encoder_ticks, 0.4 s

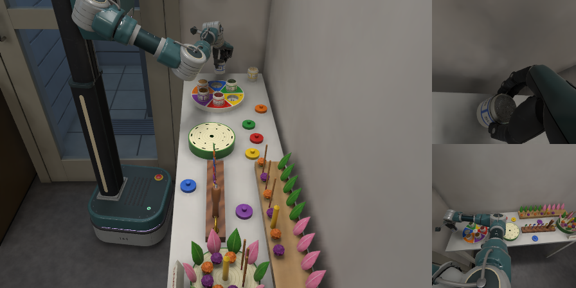R joints 62 1 -88 86 49 -55 22, 436 267 78, 0 0 -100, 38 92 0, 42, tips 15 17 124, 24 74 125, 6 74 125, -10 41 57, -22 41 52. Torso joints 748. Base. Camera 560 -1229 841, -7 76 -64, 99 10 2
2750,2059,1047,3029,2600,1426,2293,42,15,17,124,24,74,125,6,74,125,-10,41,57,-22,41,52,748,0,0,2048

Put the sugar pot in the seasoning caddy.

2778,2152,1051,3108,2712,1444,2156,27,16,35,121,23,65,124,6,65,123,-10,43,56,-21,42,51,748,0,0,2048
